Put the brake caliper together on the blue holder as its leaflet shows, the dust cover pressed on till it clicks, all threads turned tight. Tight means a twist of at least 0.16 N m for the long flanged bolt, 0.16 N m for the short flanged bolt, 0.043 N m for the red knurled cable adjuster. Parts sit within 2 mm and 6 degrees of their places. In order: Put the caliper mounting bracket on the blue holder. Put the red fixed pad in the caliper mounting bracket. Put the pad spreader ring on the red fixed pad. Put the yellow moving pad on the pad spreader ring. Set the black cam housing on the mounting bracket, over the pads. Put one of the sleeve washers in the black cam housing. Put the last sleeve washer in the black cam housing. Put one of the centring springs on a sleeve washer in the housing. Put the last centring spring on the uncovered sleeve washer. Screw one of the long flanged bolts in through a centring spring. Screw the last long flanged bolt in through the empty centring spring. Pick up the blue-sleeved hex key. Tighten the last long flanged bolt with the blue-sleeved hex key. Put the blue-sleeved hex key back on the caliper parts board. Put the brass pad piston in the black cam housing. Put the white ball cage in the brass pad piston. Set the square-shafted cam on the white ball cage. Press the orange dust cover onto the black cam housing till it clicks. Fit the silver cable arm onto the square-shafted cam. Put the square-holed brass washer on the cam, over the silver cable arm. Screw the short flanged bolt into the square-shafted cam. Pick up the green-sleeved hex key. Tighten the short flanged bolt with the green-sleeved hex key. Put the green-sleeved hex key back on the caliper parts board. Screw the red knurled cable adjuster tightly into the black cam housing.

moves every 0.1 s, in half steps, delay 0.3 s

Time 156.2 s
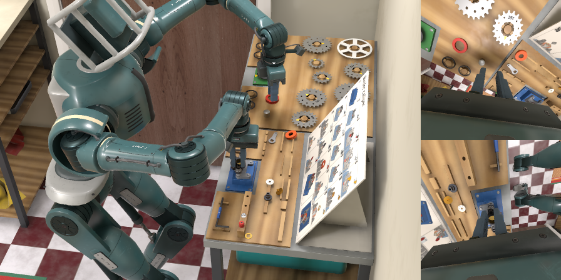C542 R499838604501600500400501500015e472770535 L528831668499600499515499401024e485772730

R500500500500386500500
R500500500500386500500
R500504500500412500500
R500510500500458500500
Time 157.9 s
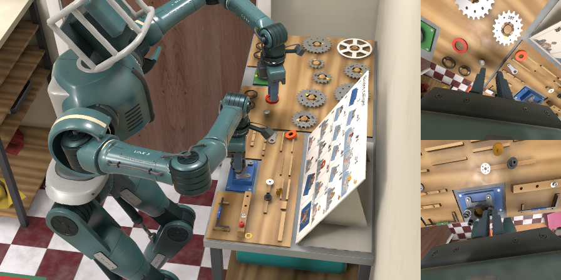C542 R499839604501600500492500400008e472776534 L528831668499600499515499401024e485772730

R500502500500614500500
R500502500500614500500e498484502
R500502500500614500500
R500502500500614500500
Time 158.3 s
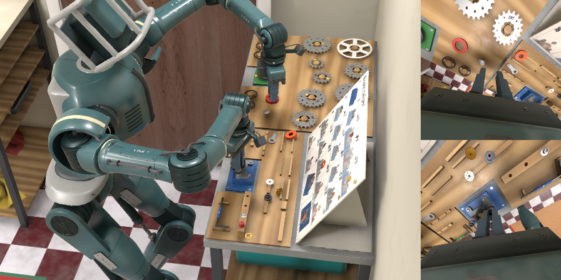C542 R499839604501600500439501421008e472774534 L528831668499600499515499401024e485772730

R500502500500614500500
R500502500500614500500
R500502500500614500500e499484504
R500502500502616500500
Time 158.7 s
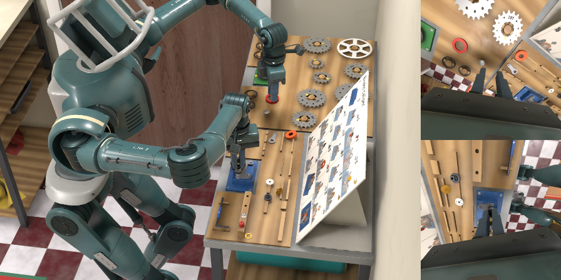C542 R499839604501600500400501496008e472771535 L528831668499600499515500401024e485772730

R500502500502616500500
R500502500500614500500e497482505
R500502500500614500500
R500502500500614500500
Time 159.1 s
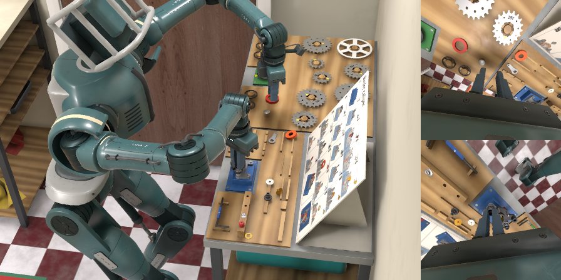C542 R499839604501600500433501574008e472768536 L528831668499600499515499401024e485771730

R500502500500614500500
R500502500500614502500e497480509
R500502500500614502500
R500502500500614500500
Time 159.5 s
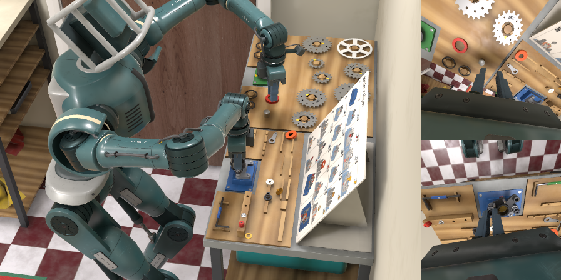C542 R499839604501600500514500599008e471765537 L528831668499600499515500401024e485772730

R500502500500614500500
R500502500500588500510
R500502500500542500507
R500502500500510500500
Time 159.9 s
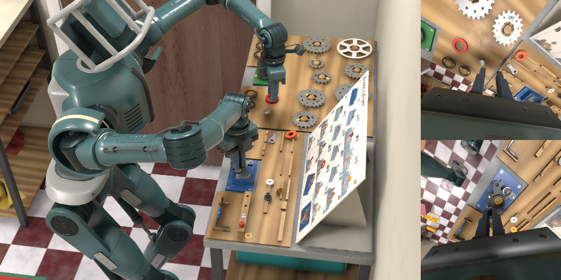C542 R499839604501600500585500553008e470761539 L528831668499600499515499401024e485772730

hold
R500494500
R500488500
R500488500500474500500
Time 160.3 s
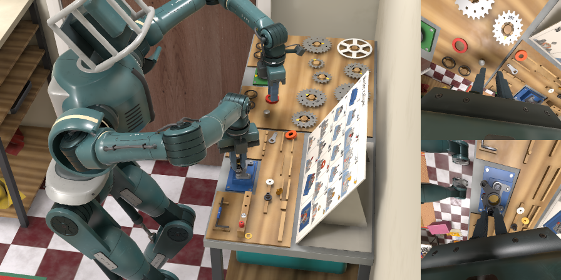C542 R499840604501600500597499526015e470759540 L528831668499600499515500401024e485772730

R502494500500428500500
R502500500500396500500
R500500500500386500500e503516493
R500500500500386500500
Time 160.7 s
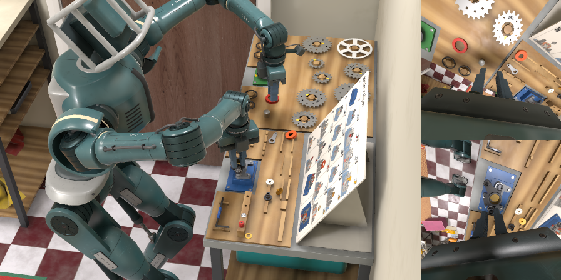C542 R499838604501600500591499541015e470759539 L528831668499600499515499401024e485772730

R500500500500386500500
R500500500500386500500
R500500500500386498500
R500500500500386498500
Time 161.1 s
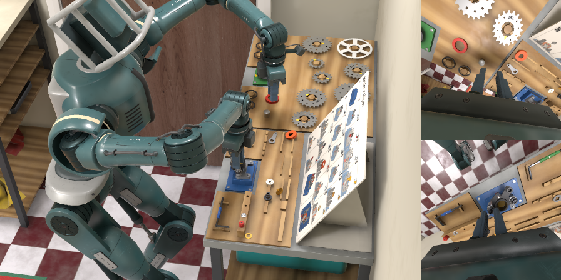C542 R499838604500600500529500596015e471763538 L528831668499600499515499401024e485772730

R500502500500386500500e501512496
R500500500500386500500
R500500500500386500500
R500500500500386500500
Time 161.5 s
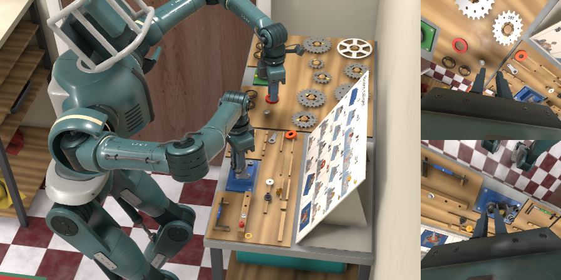C542 R499838604501600500445501583015e471767536 L528831668499600499515499401024e485772730

R500500500500386500500
R500500500500386500500e502508500
R500500500500386500500
R500500500500386500500
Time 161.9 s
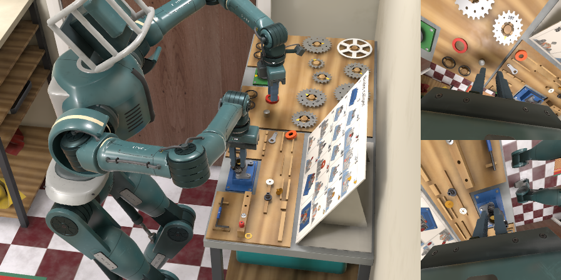C542 R499837604501600500401501512015e472770535 L528831668499600499515499401024e485772730

R500502500500384500500
R502500500500386500500
R500500500500386500500e502508502
R500504500500412500500
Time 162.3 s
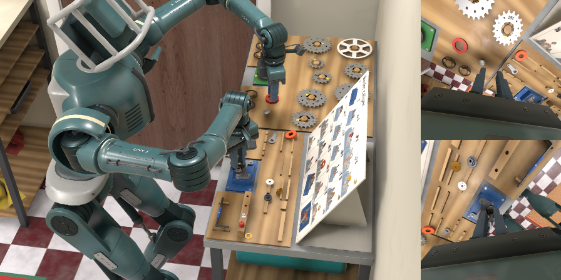C542 R499837604500600500427500431015e472773534 L528831668499600499515499401024e485772730

R500510500500458500500
R500510500
hold
R498502500
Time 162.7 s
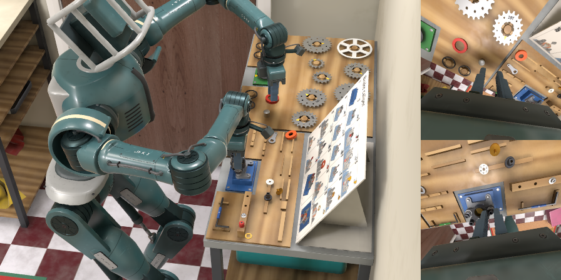C542 R499838604500600500490500400015e472775534 L528831668499600499515499401024e485771730

hold
hold
hold
R500500500500500500485
